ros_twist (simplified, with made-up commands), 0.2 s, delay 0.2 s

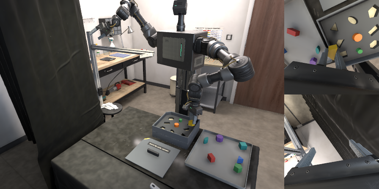R 528 -471 657, 60 -62 -50, 80 44 41, 110. L 344 357 156, 0 0 -100, -34 -94 0, 23. Base. Camera 1201 874 815, -58 -69 -43, -75 66 -4

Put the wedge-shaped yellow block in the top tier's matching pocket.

right_twist: {linear: {x: 0.000, y: 0.000, z: 0.000}, angular: {x: 0.00, y: 0.00, z: 0.00}}
right_gripper: {position: 0.110}
left_twist: {linear: {x: -0.001, y: -0.038, z: -0.091}, angular: {x: 0.01, y: -0.01, z: -0.14}}
left_gripper: {position: 0.000}
cmd_vel: {linear: {x: 0.000, y: 0.000}, angular: {z: 0.00}}
